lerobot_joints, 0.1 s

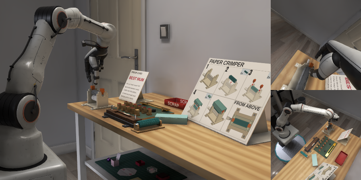R joints -35 27 73 17 70 -87, 543 489 135, 0 3 -100, 1 100 3, 35, tips 21 28 177, 21 106 178, 9 62 106, -14 57 94, -30 55 84. Torso joints 345. Camera -122 -1044 365, 51 84 -17, 85 -52 -1
{"j1.pos": -34.7, "j2.pos": 27.4, "j3.pos": 73.4, "j4.pos": 16.9, "j5.pos": 70.0, "j6.pos": -87.2, "grip.pos": 25, "thumb_x.pos": 21.0, "thumb_y.pos": 27.7, "thumb_z.pos": 176.6, "index_x.pos": 20.9, "index_y.pos": 105.6, "index_z.pos": 178.0, "middle_x.pos": 9.0, "middle_y.pos": 61.7, "middle_z.pos": 105.5, "ring_x.pos": -13.8, "ring_y.pos": 56.9, "ring_z.pos": 94.1, "little_x.pos": -30.2, "little_y.pos": 55.3, "little_z.pos": 84.3, "t1.pos": 345.1}

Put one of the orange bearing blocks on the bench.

{"j1.pos": -34.7, "j2.pos": 27.4, "j3.pos": 75.1, "j4.pos": 18.1, "j5.pos": 68.3, "j6.pos": -87.8, "grip.pos": 14, "thumb_x.pos": 21.0, "thumb_y.pos": 38.8, "thumb_z.pos": 176.6, "index_x.pos": 20.9, "index_y.pos": 93.7, "index_z.pos": 178.0, "middle_x.pos": 8.9, "middle_y.pos": 61.8, "middle_z.pos": 105.7, "ring_x.pos": -13.9, "ring_y.pos": 57.1, "ring_z.pos": 93.3, "little_x.pos": -29.9, "little_y.pos": 55.2, "little_z.pos": 84.3, "t1.pos": 345.1}
